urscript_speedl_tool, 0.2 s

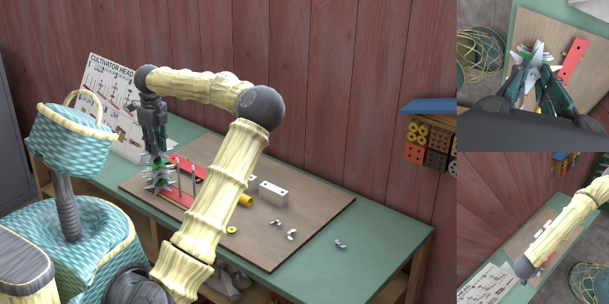R -258 1019 1637, 0 100 -1, 67 1 75, 21. Camera 1194, -2 54 84, 100 3 0

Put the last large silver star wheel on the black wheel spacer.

speedl(in_tool([-0.001, 0.003, 0.008, 0.00, 0.00, 0.00]), a=5)
rq_move(224)
